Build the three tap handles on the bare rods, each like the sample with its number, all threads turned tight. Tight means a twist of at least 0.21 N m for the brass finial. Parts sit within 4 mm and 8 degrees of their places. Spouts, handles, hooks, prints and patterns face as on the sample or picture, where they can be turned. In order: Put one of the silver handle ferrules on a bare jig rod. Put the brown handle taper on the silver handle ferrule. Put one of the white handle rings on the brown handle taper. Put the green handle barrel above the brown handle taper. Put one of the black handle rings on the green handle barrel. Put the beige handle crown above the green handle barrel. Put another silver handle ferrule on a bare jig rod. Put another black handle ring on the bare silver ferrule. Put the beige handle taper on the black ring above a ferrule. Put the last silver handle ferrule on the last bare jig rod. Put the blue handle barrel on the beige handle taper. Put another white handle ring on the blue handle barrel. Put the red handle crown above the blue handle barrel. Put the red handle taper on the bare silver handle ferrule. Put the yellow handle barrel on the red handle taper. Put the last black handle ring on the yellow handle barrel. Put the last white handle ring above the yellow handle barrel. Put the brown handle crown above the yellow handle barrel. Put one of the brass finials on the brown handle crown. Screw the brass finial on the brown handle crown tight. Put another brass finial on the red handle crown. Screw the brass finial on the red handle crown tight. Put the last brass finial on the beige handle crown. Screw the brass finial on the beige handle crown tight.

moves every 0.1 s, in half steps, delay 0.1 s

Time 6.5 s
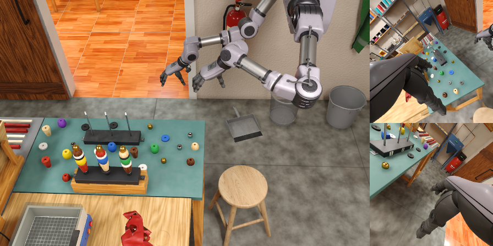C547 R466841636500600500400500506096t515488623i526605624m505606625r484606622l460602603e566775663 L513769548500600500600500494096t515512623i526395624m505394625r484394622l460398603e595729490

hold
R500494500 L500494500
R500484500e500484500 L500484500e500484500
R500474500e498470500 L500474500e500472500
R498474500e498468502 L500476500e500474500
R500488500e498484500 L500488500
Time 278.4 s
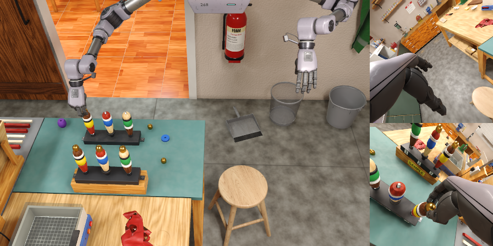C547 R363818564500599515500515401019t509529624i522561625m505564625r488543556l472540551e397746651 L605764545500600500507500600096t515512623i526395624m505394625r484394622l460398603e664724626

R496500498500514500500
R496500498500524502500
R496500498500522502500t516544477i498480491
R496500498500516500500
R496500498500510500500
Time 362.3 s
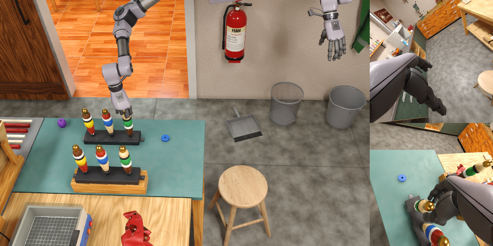C547 R412817562480595526556532424033t515522624i523570625m505571625r489540566l473538559e415742645 L647764596500600500480500598096t515512623i526395624m505394625r484394622l460398603e682724690

R502500506502390500500
R500500506502392500500
R500500506502392500500
R498500506500390500500
R496502506500392502500
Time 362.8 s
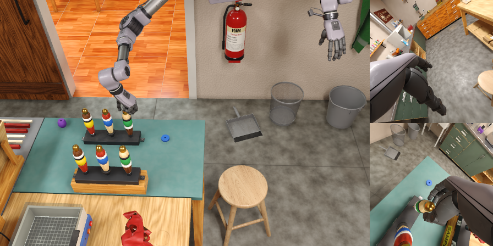C547 R412817562469595497595532508033t515522624i523570625m505571625r489540566l473538559e422749636 L647764596500600500480500598096t515512623i526395624m505394625r484394622l460398603e682724690

R494502506502390502500
R494500504502396502500
R494500502502414502500
R496500502502438502500
R498500500502466502500
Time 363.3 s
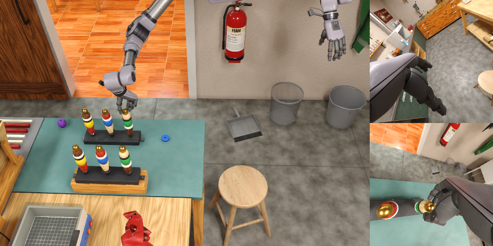C547 R412817562482595474553532579033t515522624i523570625m505571625r489540566l473538559e430756630 L647764596500600500480500598096t515512623i526395624m505394625r484394622l460398603e682724690

hold
R498500500500498500500
hold
R500500500
hold
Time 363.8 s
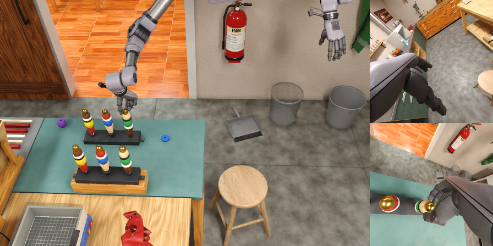C547 R412817562485595472544531584033t515522624i523570625m505571625r489540566l473538559e431757630 L647764596500600500480500598096t515512623i526395624m505394625r484394622l460398603e682724690

hold
R500500500500498500500t500504500i500497500m500496500
Rt500505500i500496500m500495500
R498500500500498500500t500505500i500496500m500495500
Rt500504500i500496500m500495500
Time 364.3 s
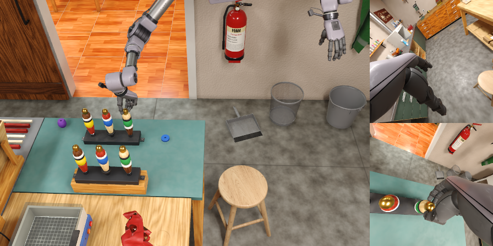C547 R412817562485595472543531584027t515526624i522568625m505568625r489540566l473538559e431757630 L647764596500600500480500598096t515512623i526395624m505394625r484394622l460398603e682724690

Rt500504500i500496500m500499500
Rt500501500i500501500
R500500500500506500500t501508498i500497499m500495498r500500499l500500499
R502500500500514500500t501515496i499493498m500491497r500500497l500500497
R502500500500532500500
R504500498500552500500t501515496i499493498m500491497r500500497
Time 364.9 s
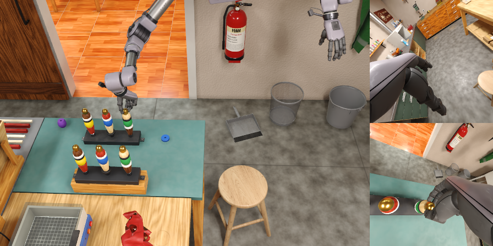C547 R412817562483595474550531581022t515529624i522565625m505566625r489540564l473538557e431756630 L647764596500600500480500598096t515512623i526395624m505394625r484394622l460398603e682724690

R506500496498580502500r500500497l500500498
R506500496498600502500l500500498
R506500494498610500500t502516495i499493498m500491497r500500497l500500498
R506500492498614498500t502518494i499492498m500490496r500500497l500501498
R503500490498612498500t503520494i499491498m500489496l500501498
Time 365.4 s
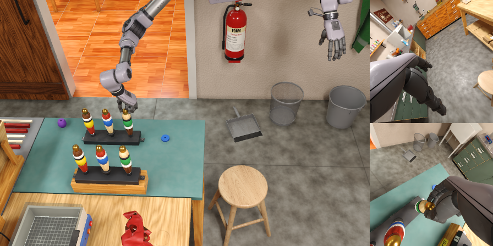C547 R412817563468595495593532516021t515529624i522565625m505566625r489540560l473538554e425752633 L647764596500600500480500598096t515512623i526395624m505394625r484394622l460398603e682724690

R501500490498612500500t502521493r500501497l500501498
R499500490498612500500l500501498
R497500490498612500500i499491497
R495498490498614500500r500501499l500501499
R494498492498612500500
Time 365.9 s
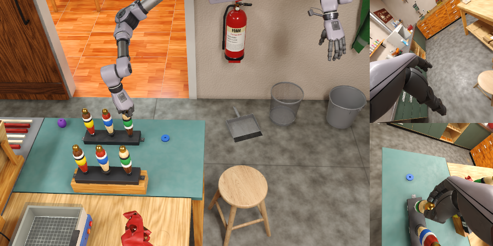C547 R413817562480595525560532427021t516529624i522564625m505565625r488541557l472539552e417744643 L647764596500600500480500598096t515512623i526395624m505394625r484394622l460398603e682724690

R492500492498612500500
R492500494498612502500r500502499
R490498497500614502500
R490498499500614500500
R490500501500612500500
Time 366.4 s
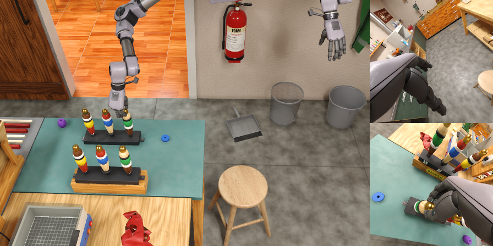C547 R412818561511595530466532412021t515528624i522564625m505565625r488543555l472540551e415744649 L647764596500600500480500598096t515512623i526395624m505394625r484394622l460398603e682724690

R490500503500614502500
R490498503500614502500
R490498505500612502500
R492500506502614502500
R494500508502612500500
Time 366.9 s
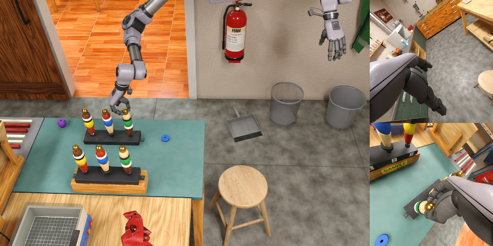C547 R412818561531595504406531486021t514528624i522563625m505565625r488543555l472540551e423754647 L647764596500600500480500598096t515512623i526395624m505394625r484394622l460398603e682724690

R496498508502614500500
R499500510502610500500
R500500508502588500500
R500498506502564500500
R500498504502536500500
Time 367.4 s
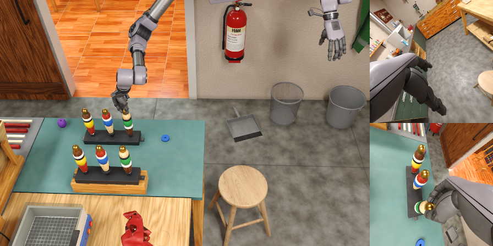C547 R411818562521595477433532567021t514528624i522563625m505565625r488543555l472540551e431760638 L647764596500600500480500598096t515512623i526395624m505394625r484394622l460398603e682724690

hold
Rt504523493i499493498
hold
Rt503517495i500495499m500492497
R498500502502498500500t501506499i500498500m500497499
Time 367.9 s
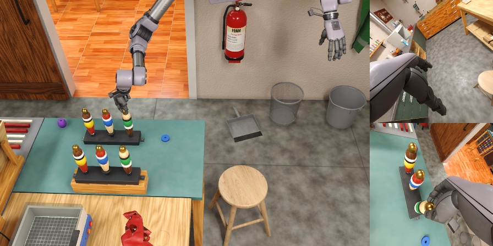C547 R411818562519595475440531574021t514528624i522563625m505565625r488543555l472540551e432761636 L647764596500600500480500598096t515512623i526395624m505394625r484394622l460398603e682724690

R498500502502492500500t500499500i500500499m500501500
R498500500502482498500i500501500
R498500500502470498500t500500499m500501500
R500500498500448500500t500500499i500502500m500501500
R500500498500428500500t499498500i500503500m500503500
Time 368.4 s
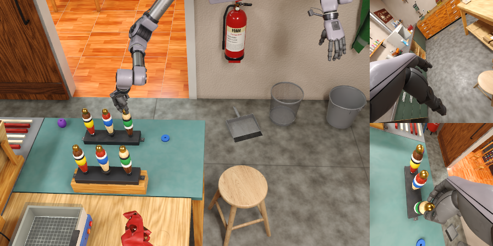C547 R411817562523595480428531563025t515526624i522565625m505566626r488543555l472540551e431761637 L647764596500600500480500598096t515512623i526395624m505394625r484394622l460398603e682724690

R500500496500408500500t499496500i500505500m500505500r500499503l500499502
R500500494500396500500t500496500m500504500r500499505l500499504
R502500494500396500500t501498500r500499506l500499504
R504500494502392498500t501500500i500502501r500499505l500499505
R506500494500392498500t501501500r500499505l500499504
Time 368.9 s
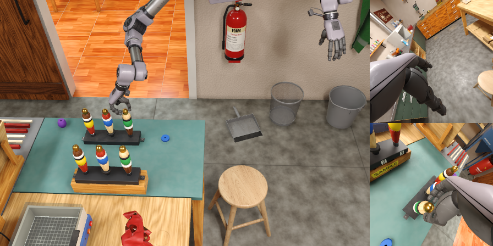C547 R411818562530595506407531482034t514521624i523570625m505571626r488542561l473539555e425756646 L647764596500600500480500598096t515512623i526395624m505394625r484394622l460398603e682724690

R506500494500394498500i500501500r500498504l500499504
R506500496500394500500
R508500498500394498500r500499502
R506500500500392498500
R506500500500394498500
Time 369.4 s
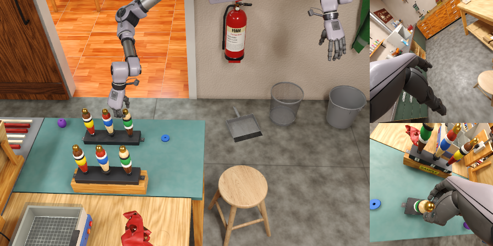C547 R412818561510595530466532411034t515522624i523571625m505571626r489540566l473538560e416746649 L647764596500600500480500598096t515512623i526395624m505394625r484394622l460398603e682724690

R506500500500394498500
R506498502500392500500
R504498504500390500500
R504500506500392500500
R504500506500392498500
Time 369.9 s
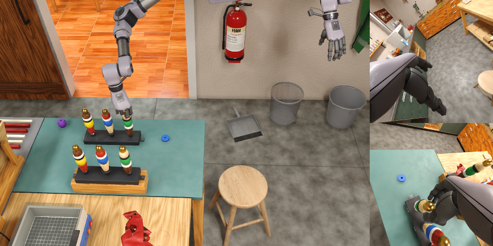C547 R412817562480595525557532424034t515522624i523571625m505571626r489540566l473538560e415742645 L647764596500600500480500598096t515512623i526395624m505394625r484394622l460398603e682724690

R500500506502394500500
R500500506502390500500
R500500506502390500500
R498500506502390500500
R496502506502394502500
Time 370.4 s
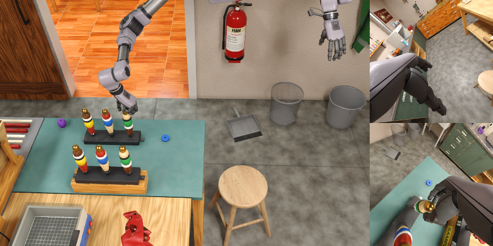C547 R412817562469595497595532508034t515522624i523571625m505571626r489540566l473538560e422749636 L647764596500600500480500598096t515512623i526395624m505394625r484394622l460398603e682724690

R494502506502394502500
R494500504502394502500
R494500502500412500500
R496500502500440500500
R496500502502468502500
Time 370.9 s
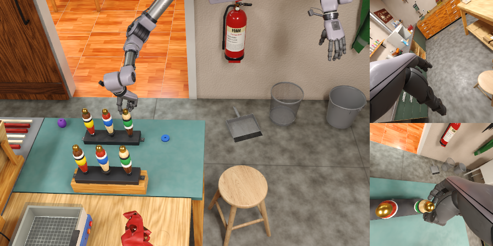C547 R412817562483595473553531579034t515522624i523571625m505571626r489540566l473538560e430756630 L647764596500600500480500598096t515512623i526395624m505394625r484394622l460398603e682724690

hold
hold
hold
R500500500500498500500t500503500i500497500m500496500
R500500500500496500500t500505500i500496500m500494500
Ri500496500
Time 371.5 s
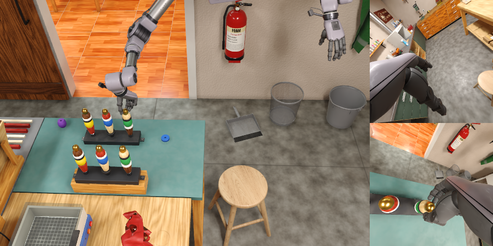C547 R412818562485595473545531584033t515523624i523571625m505571626r489540566l473538560e431757630 L647764596500600500480500598096t515512623i526395624m505394625r484394622l460398603e682724690

Rt500504500i500496500m500494499
Rt500504500i500496500m500499499
Rt500499500i500496500
R498500498500504500500t500501499i500500499m500498499
R500500498500514500500t501509498i500497499m500494498r500500499l500500499
R502500498498532502500t501516496i499493498m500491497r500500497l500500497
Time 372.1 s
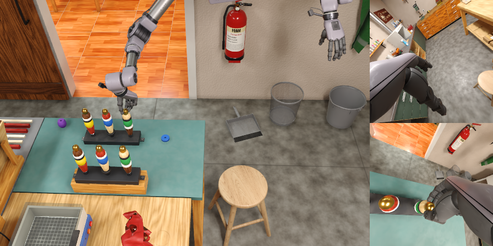C547 R412818563485595473545531584025t515526624i522565625m505567625r489540566l473538560e431757629 L647764596500600500480500598096t515512623i526395624m505394625r484394622l460398603e682724690

R502498498498552502500t501516496m500490497
R504500498500580500500i499492498r500500497
R506500496500602500500t502515496r500500497l500500498
R506498494498612500500t502517495i499492498m500490496l500500498
R504500492498614500500t502519494i499491497m500489496r500500497l500500498
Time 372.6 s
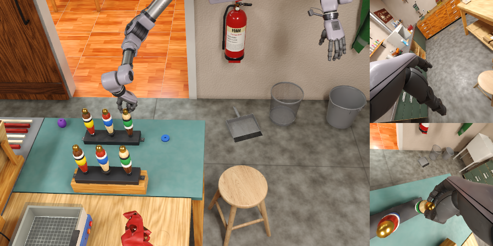C547 R412818563471595486583532545021t515529624i522565625m505566625r489540562l473538556e427754631 L647764596500600500480500598096t515512623i526395624m505394625r484394622l460398603e682724690

R502500492498612500500t502520493r500500497l500500498
R499498490498612500500l500501498
R497498490498614500500m500489496r500501497l500501498
R495498490498612500500
R496498492498614502500l500501498
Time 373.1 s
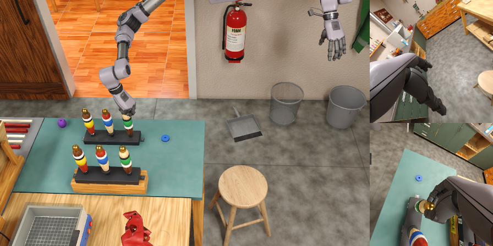C547 R413818562473595518580532449021t515529624i522564625m505565625r489540558l473538553e419746641 L647764596500600500480500598096t515512623i526395624m505394625r484394622l460398603e682724690

R494498492498612502500t501520494r500501499
R492500492498614500500
R492498494498614500500
R490498497500612502500
R490500499500612502500
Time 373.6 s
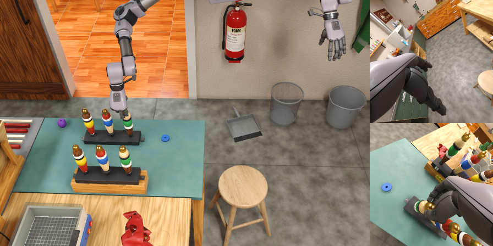C547 R413818561502595532494532405021t515528624i522564625m505565625r488542556l472539551e415743648 L647764596500600500480500598096t515512623i526395624m505394625r484394622l460398603e682724690

R490498501500612502500
R490498503500614500500
R490500505500614500500
R492500506500614502500
R494498508502614502500
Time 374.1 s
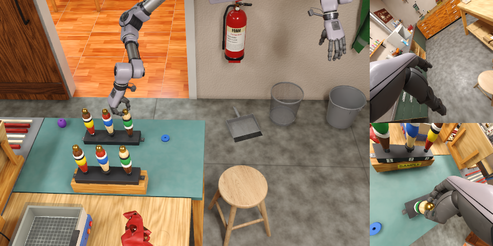C547 R412818561528595514415532457021t514528624i522563624m505564625r488542556l472539551e421752648 L647764596500600500480500598096t515512623i526395624m505394625r484394622l460398603e682724690

R494498508502614500500
R496500508502614500500
R498500508502608500500t503522493i500494498r500501499l500501499
R500498508502590500500
R502498506502566500500
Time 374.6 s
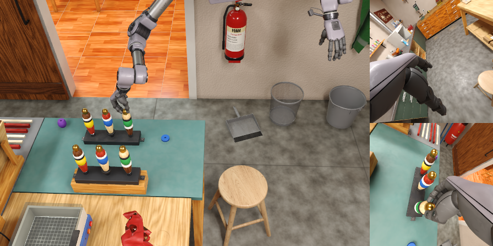C547 R411818562526595482421532552021t513528624i522563624m505565625r488542556l472539551e430760639 L647764596500600500480500598096t515512623i526395624m505394625r484394622l460398603e682724690

R500500504502536500500
hold
hold
R500498500502496498500t503517495i500495499m500492497
R498498500502492498500t501506499i500498500m500497499
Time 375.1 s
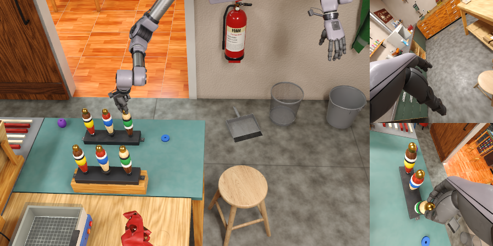C547 R411818562519595475440531574021t514528624i522563624m505565625r488543555l472540550e432761636 L647764596500600500480500598096t515512623i526395624m505394625r484394622l460398603e682724690

R498500500502482500500t500499500i500501500m500501500
R498500500500470500500
R500500498500448500500t500500499i500501500m500501500
R498500496500428500500t499500500i500501500m500501500
R500500496502410498500t499498500i500503500m500503500
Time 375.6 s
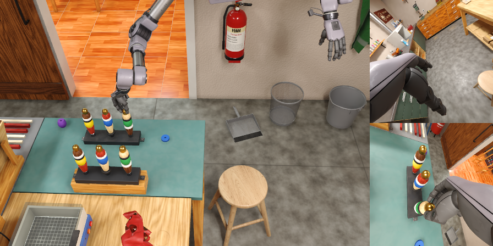C547 R411818562524595481424531557025t514525625i522564624m505566626r488543555l472540550e431761638 L647764596500600500480500598096t515512623i526395624m505394625r484394622l460398603e682724690

R502500496502398500500t499496500i500504500m500505500
R504500494500392500500i500502500m500504500
R504502494500390498500i500501500r500500501
R504500494500394498500t501500500i500502501r500498505l500499504
R506500496500394498500r500497506l501497505
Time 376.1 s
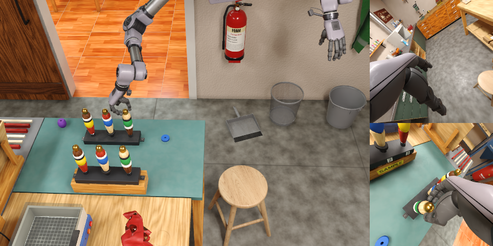C547 R411818561529595510409531473032t513522624i522567625m505571626r488543555l472540550e423755647 L647764596500600500480500598096t515512623i526395624m505394625r484394622l460398603e682724690

R508500496500392498500i500503501r500497507l501498506
R508500498500392498500t501501500r500499506l500499505
R506500500500392498500i500501500l500500504
R506500500500394498500
R506500502500394498500r500500501
